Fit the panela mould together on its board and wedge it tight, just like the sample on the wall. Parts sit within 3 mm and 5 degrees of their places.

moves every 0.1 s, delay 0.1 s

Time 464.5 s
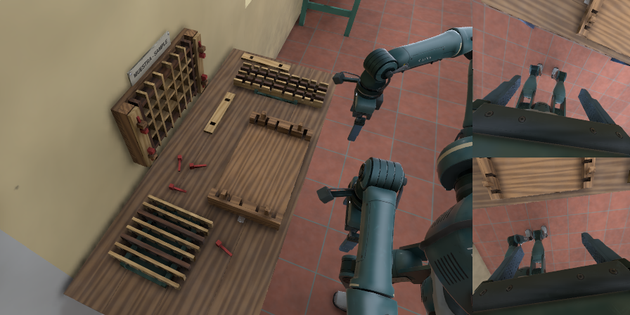C554 R591678409500600500527500596110e663619429 L569675327499600500527500596110e554637255

hold
L496504493500499500500
L491511482500496500500
L484519468500494500500
L478526457500492500500
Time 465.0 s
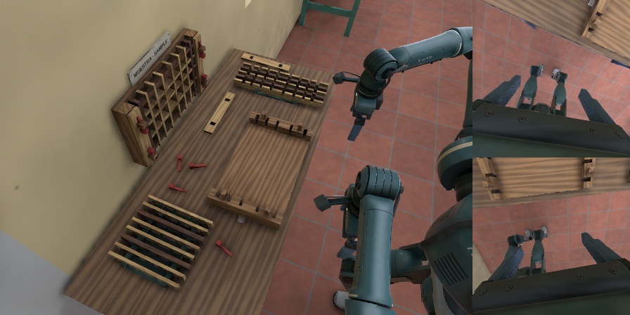C554 R591679409500600500527500596110e663619429 L566678322499600500524500597110e553638251

L475529452500491500500
L474530450500490500500
L474530450500490500500e514521449
L474530450499490500500e518518451
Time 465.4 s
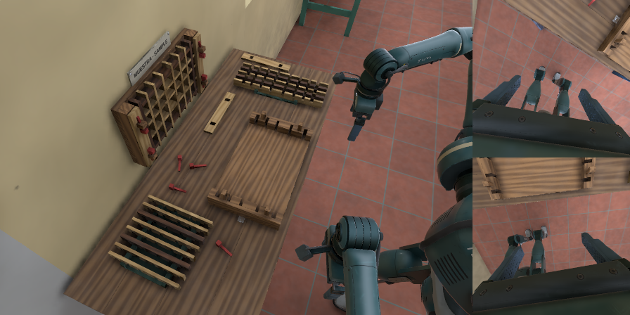C554 R591678409500600500527500596110e663619429 L556690302499600501511500599110e555648231

L474531449499490500500e521519455
L475531450500490500500e524517458
L475530450500490500500
L474529450500490500500
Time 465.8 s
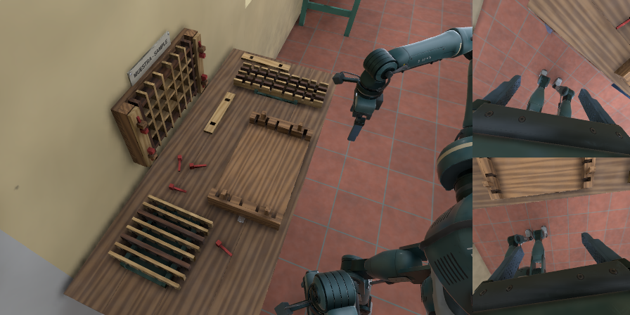C554 R591679409500600500527500596110e663619429 L545703282499600501497499600110e563656211

L474530450499491500500
L475530451499491500500
L478526457500491500500
L483520466500493501500
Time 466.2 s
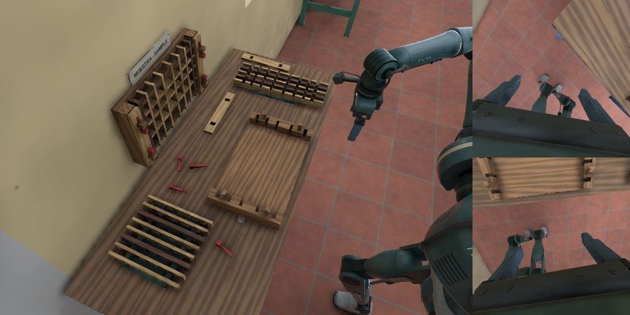C554 R591678409500600500527500596110e663619429 L534715261500600500483500599110e574662199

L489513478500496501500
L495506491
hold
hold
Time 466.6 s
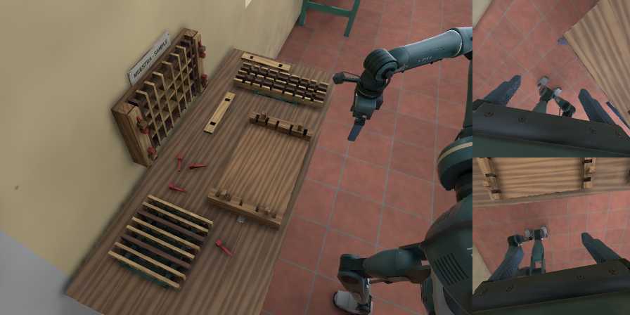C554 R591678409500600500527500596110e663619429 L530720254500600501478499598110e578663195

hold
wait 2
B502497499
B505493498
B509488497
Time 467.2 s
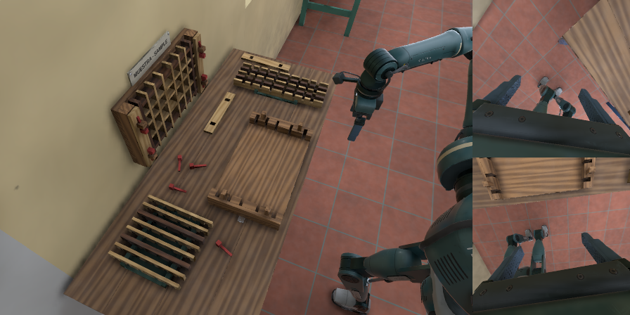C554 R591678409500600500527500596110e663619429 L530720254499600500478499598110e578663195

B512483496
B515479495
B518475494
B520471493
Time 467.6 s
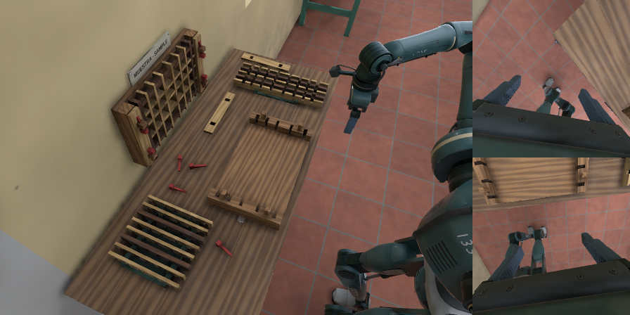C554 R590678418500600500528500596110e662619437 L527720263499600500479499598110e574663204

B523467492
B525465492
B526464491
B527462491
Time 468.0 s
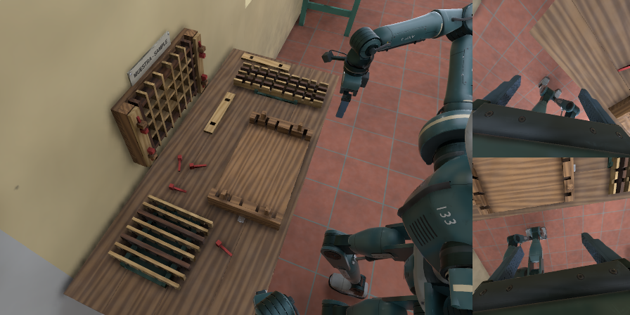C554 R587678434500600500530500595110e660619452 L520720281499600500481499598110e566663221

B527461491
B527461491
B527461490
B527462490
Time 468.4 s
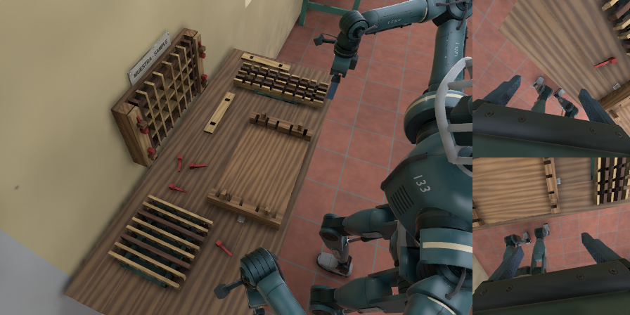C554 R584679455500600500532500595110e657619470 L513720303499600500484500599110e558663242

B526463491
B524466492
B522469493
B520472493
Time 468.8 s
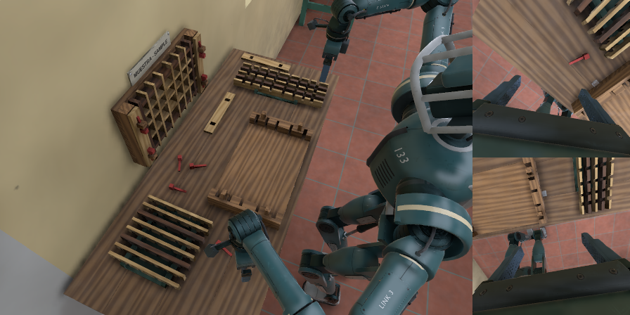C554 R581679474500600500535500594110e655619488 L507720325499600500487500599110e550663262

B518475494
B514480495
B511485496
B508489497
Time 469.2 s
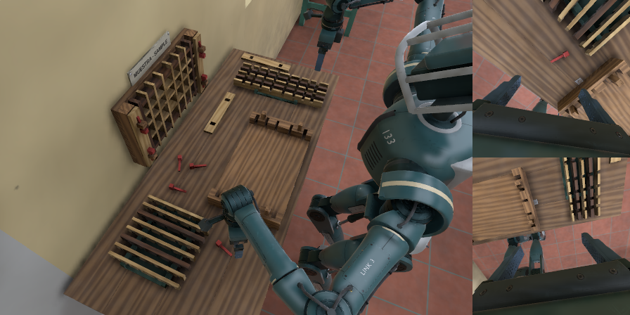C554 R580679488500600499537500593110e654619500 L503720340499600500488500599110e544663276

B505493499
hold
hold
hold
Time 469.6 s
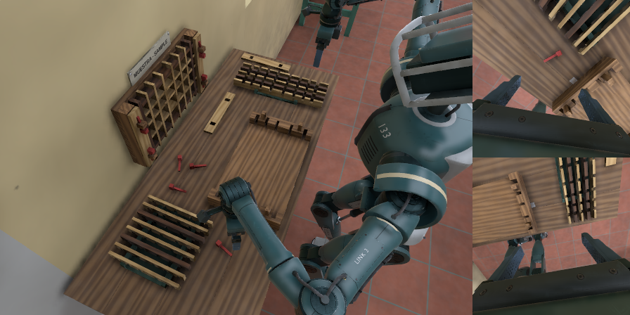C554 R580679492500600500537500593110e654619504 L502720344499600500489500599110e543663280

hold
hold
hold
hold
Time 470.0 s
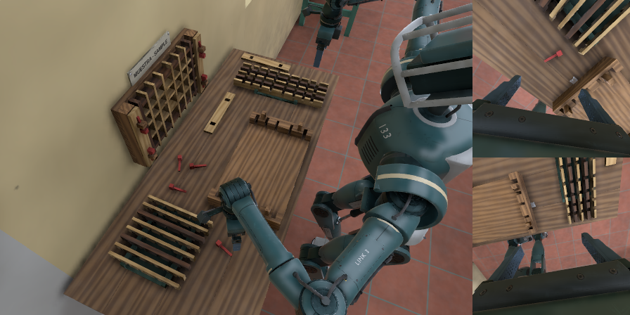C554 R580678491500600500537500593110e654619503 L502720344499600500489499599110e543663280

hold
R500500502500501500500
R500499506500505501500
R501497513500511503500
R501496521499516504500
R502496529498522505500
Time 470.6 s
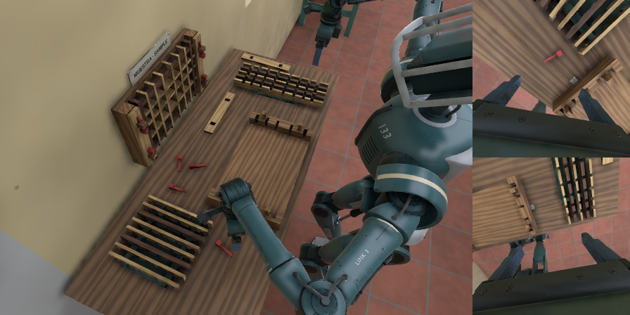C554 R580678494498600500544501590110e655620504 L502720344499600500489499599110e543663280

R504497535497528506500
R507498540497533507500
R510501545495537507500
R512506549493540507500
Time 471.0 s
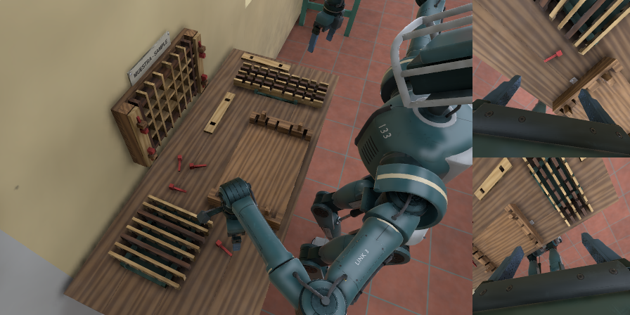C554 R581677508489599498574509567110e662626506 L502720344499600501489499599110e543663280

R514512550491543506500e517531508
R515519549489545505500e515535508
R514526547487546503500e509537509
R511533544486547501500e504540509
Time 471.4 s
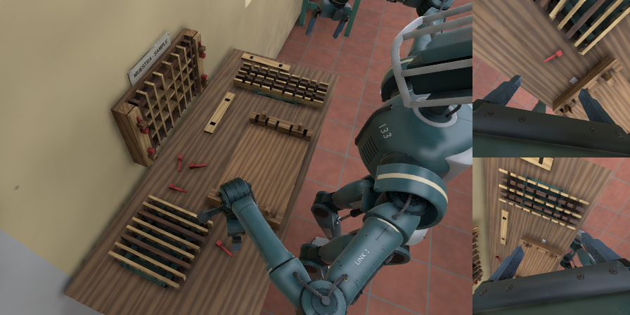C554 R587681528479598495597522511110e670639509 L502720344499600501489499599110e543663280

R508540538485546499500e499541509
R503545532485544497500e493540509
R497547526485542495500e485537509
R491547520485540493500e479536509
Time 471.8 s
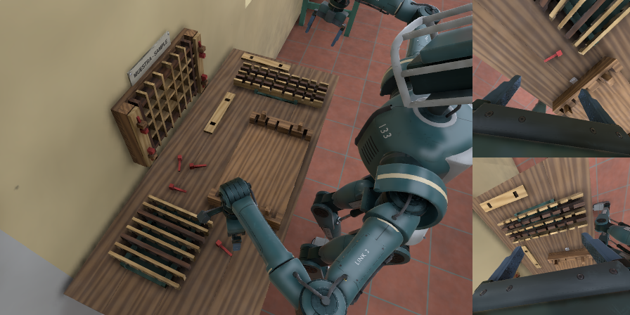C554 R590697544474596490582516445110e669656513 L502720344499600501489499599110e543663280

R486546515487538491500e474533508
R481541510489536490500e470525507
R477535507492533489500e467516506
R476529506495531488500e466512504
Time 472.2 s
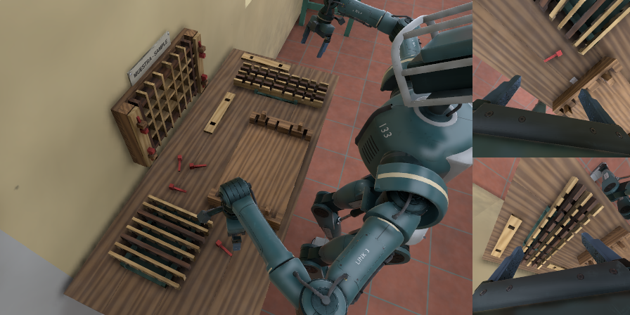C554 R584716550478596484541494409110e658669516 L502720344499600500489500599110e543663280

R476522505498528488500e465508503
R477516504500525489500e466504502
R477509505502523490500e466501501
R480504506504520491500e470497500
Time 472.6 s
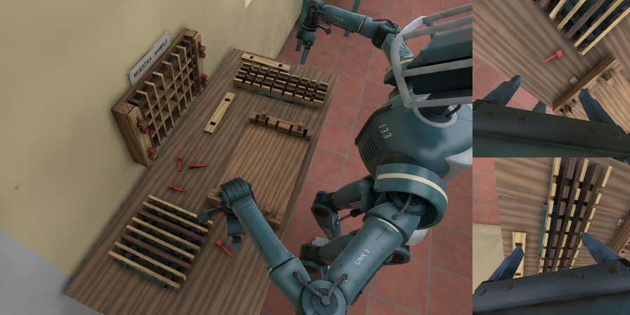C554 R574725552489599487500487401110e644673518 L502720344499600500489500599110e543663280

R483500506505518492500e475493499
R486498506505515494500e479492499
R488496505505512496500
R491496504504508497500
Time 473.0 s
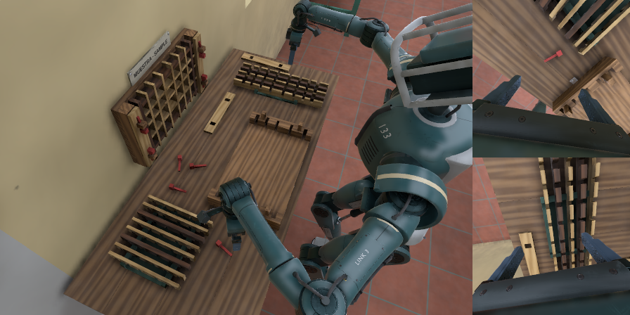C554 R566726555498600495472495404110e632670518 L502720344499600500489500599110e543663280

R495497503503505498500
R498499501502503499500
hold
R500500500500500500500
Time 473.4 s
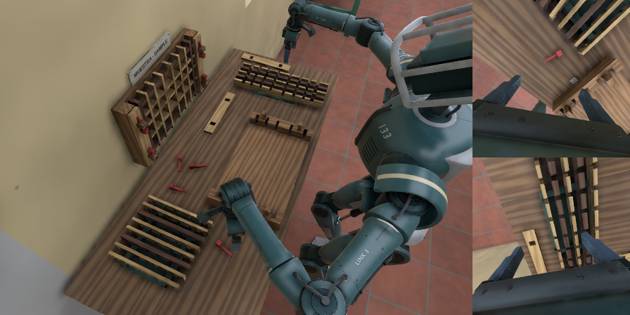C554 R564724556501600500464500407110e629670517 L502720344499600500489500599110e543664280

hold
hold
R498511499500499500460
R496523498500499500460
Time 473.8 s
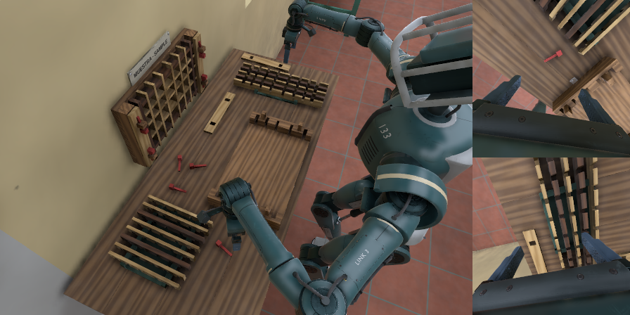C554 R564725556501600500464500407110e629670517 L502720344499600500489500599110e543664280

R495529498500499500460
R496525499500499500460
R498522499500499500460
R498518499500500500460
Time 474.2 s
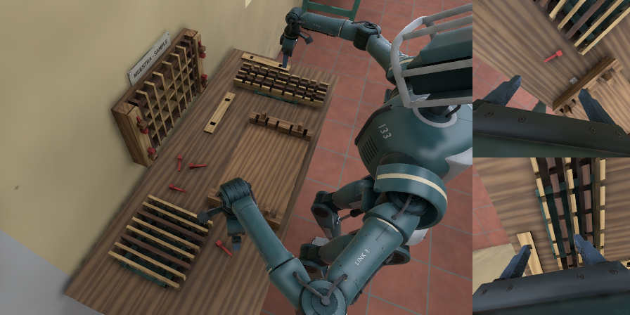C554 R562735555501600499465500406079e627673516 L502720344499600500489500599110e543664280

R499518499500500500460
R499516500501500501461
R500510500
R500503500500500500500
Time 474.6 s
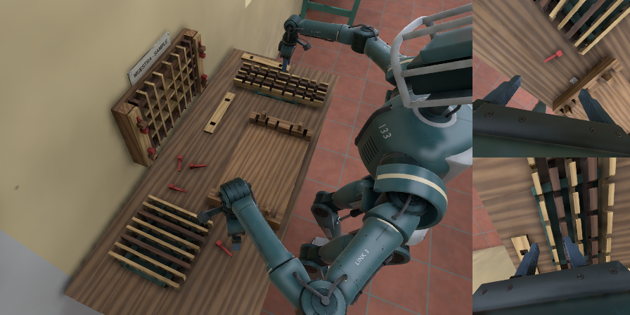C554 R562742555501600500466500406043e625676516 L502720344499600500489500599110e543664280

hold
hold
R501511501
R501522501501500500500
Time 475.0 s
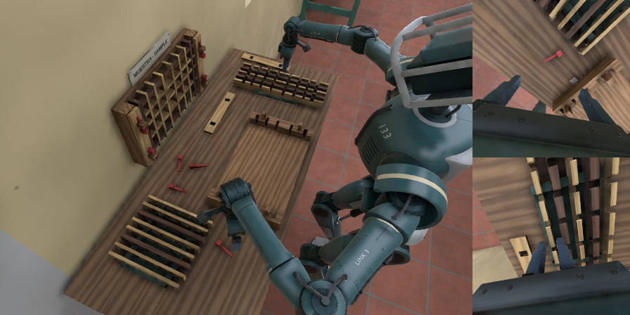C554 R562743554501600500466500406022e625677516 L502720344499600500489500599110e543664280

R500528500
R499525500
R500516500
R500506500
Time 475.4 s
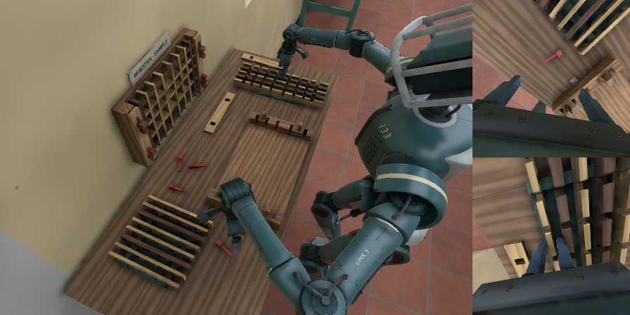C554 R562753555501600500466500406022e623680514 L502720344499600500489500599110e543664280

hold
R500500499500500500478
hold
hold
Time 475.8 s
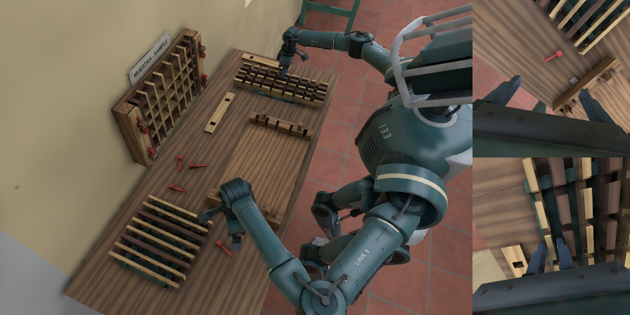C554 R562754554501600500466500406021e623681514 L502720344499600500489500599110e543664280

hold
hold
hold
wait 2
R500484501
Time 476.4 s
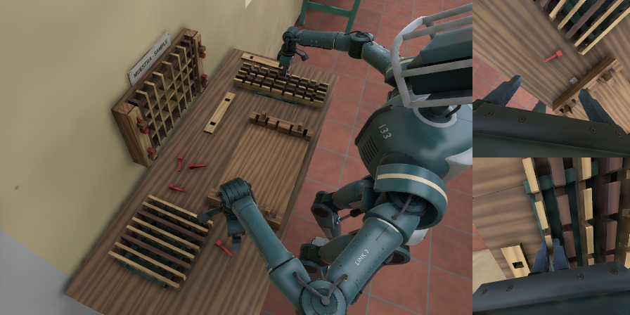C554 R562754554501600500466500406009e623681514 L502720344499600500489500599110e543664280

R500466501
R500448500
R499438497500499500500
R498436487500495500500
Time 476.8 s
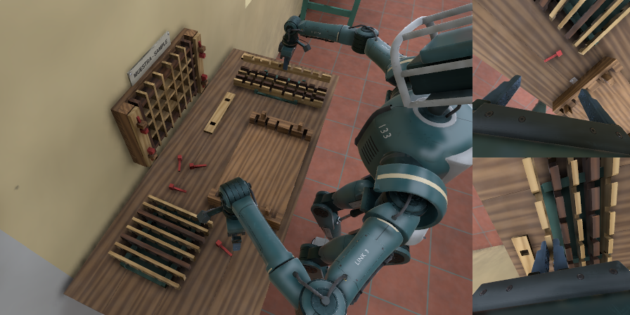C554 R562739555501600501466501406009e626676516 L502720344499600500489500599110e543664280

R496442474499491500500
R495460456499485500500
R493478442499480500500e512491503
R492491434500477499500
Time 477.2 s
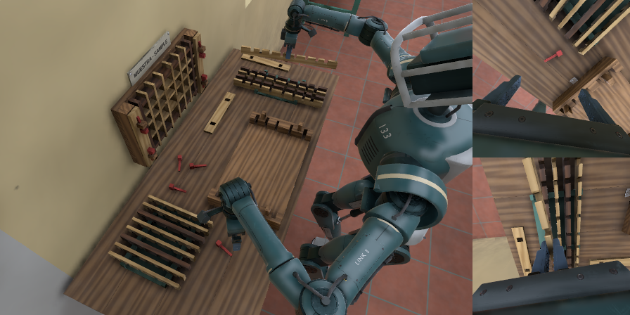C554 R560718541500600501481501402009e631669518 L502720344499600500489500599110e543664280

R491497433499476499500
R491500432499476500500
R491501430499476500500
R491501431499476500500
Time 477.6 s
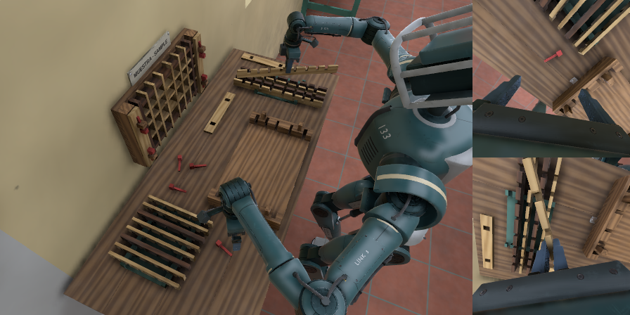C554 R557716514500600501515501401009e633668518 L502720344499600500489500599110e543664280

R490501430499475500500
R491501432499476500500
R491501431499476499500
R491500432499476499500
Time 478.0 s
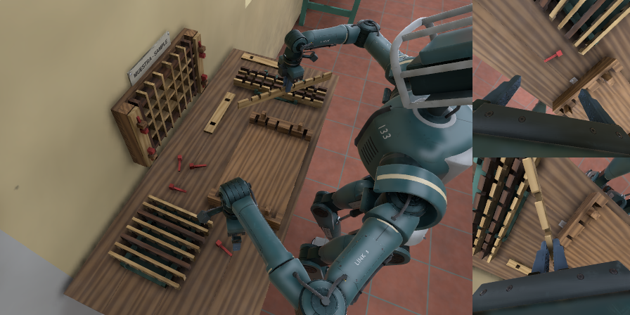C554 R553717486500600501548501412009e624670516 L502720344499600500489500599110e543664280

R491500431500476500500e457501484
R491500433500476500500e458500482
R491500432499476500500
R492500432499476500500
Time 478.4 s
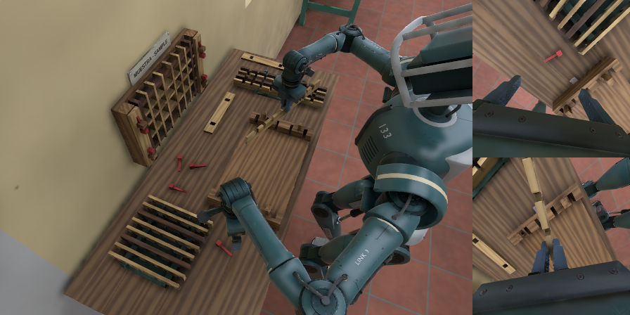C554 R550716457500600501575501434009e607671510 L502720344499600500489500599110e543663280

R492500435500477500500
R493499445500481500500
R494499459499486500500
R497500478499492501500
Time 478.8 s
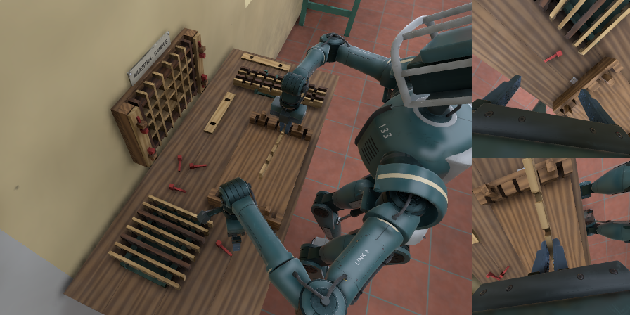C554 R547716432500600501591500459009e588672497 L502720344499600500489500599110e543663280

R499500492
hold
hold
R497507493501500499500
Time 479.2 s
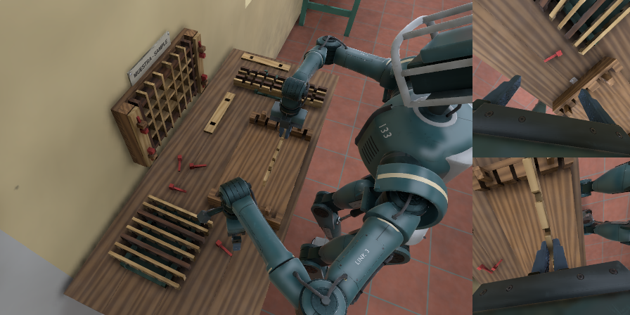C554 R547716428499600500593501464009e585672494 L502720344499600500489500599110e543663280

R493515485
R491524480502500499500
R491529481502501500500
R494531486
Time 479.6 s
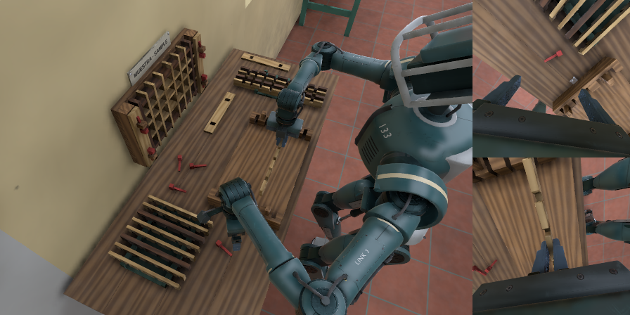C554 R544724422501600502593500464009e581675489 L502720344499600500489500599110e543663280

R497530492
R499528496500500500500
R499525498
R500515500
